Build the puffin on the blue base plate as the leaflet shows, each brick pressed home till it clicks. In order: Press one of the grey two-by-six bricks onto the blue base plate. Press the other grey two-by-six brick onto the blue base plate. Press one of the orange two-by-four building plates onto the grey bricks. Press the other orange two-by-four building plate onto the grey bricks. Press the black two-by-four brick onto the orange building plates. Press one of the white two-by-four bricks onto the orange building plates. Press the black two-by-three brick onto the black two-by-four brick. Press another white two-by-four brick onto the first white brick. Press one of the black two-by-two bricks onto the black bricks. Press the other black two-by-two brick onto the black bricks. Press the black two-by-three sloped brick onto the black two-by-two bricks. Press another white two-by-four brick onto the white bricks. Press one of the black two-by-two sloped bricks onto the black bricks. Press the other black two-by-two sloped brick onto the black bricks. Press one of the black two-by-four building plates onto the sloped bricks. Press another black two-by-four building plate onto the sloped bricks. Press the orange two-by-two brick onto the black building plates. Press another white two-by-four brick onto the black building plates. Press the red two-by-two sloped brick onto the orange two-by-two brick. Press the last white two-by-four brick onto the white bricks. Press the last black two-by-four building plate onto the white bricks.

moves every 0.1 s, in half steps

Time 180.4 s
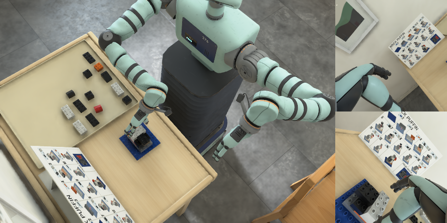C563 R493840400499600499424499435078t512494604i517585606m503584605e463793473 L565766353500600500572500570081t513510603i518411604m503410605e645755387

Ri501501500
Ri500499500
hold
hold
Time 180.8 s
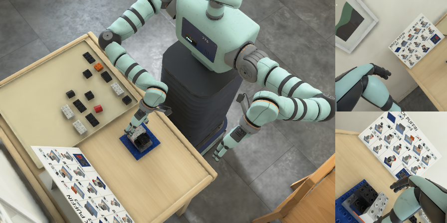C563 R493840400499600499424499435077t512494604i517583606m503584605e463793473 L565766353500600500572500570081t513510603i518411604m503410605e645755387

hold
Ri499501499m500494500
Rt500498500i498503499m500479494
Rt501496500i497505499m501461478
Rt500496500i496505499m502462465
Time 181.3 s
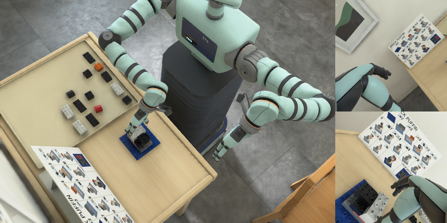C563 R493840400499600499424499435069t512492604i515586605m503561598e463793473 L565766353500600500572500570081t513510603i518411604m503410605e645755387

Rt500497499m502476466
hold
hold
Rm500499496
